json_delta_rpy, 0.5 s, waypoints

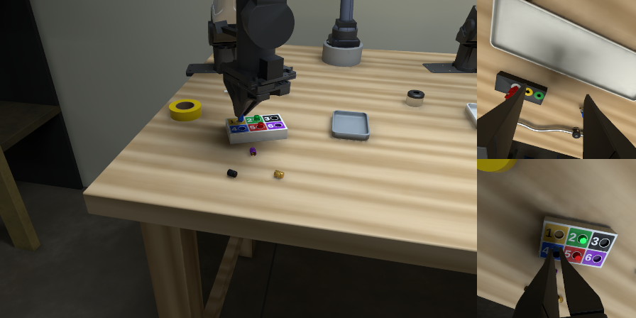R 408 -253 49, 0 0 -100, -56 83 0, 9. L 399 296 112, 7 -5 -100, 2 100 -5, 75. Camera 1003 -233 331, -84 -4 -54, -3 100 -1

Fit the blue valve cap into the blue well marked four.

{"right": {"position": {"x": 11.5, "y": 2.4, "z": -8.1}, "rotation": {"roll": -0.1, "pitch": 0.5, "yaw": 0.0}, "grip": 0.08}, "left": {"position": {"x": 0.0, "y": -0.1, "z": 0.0}}}
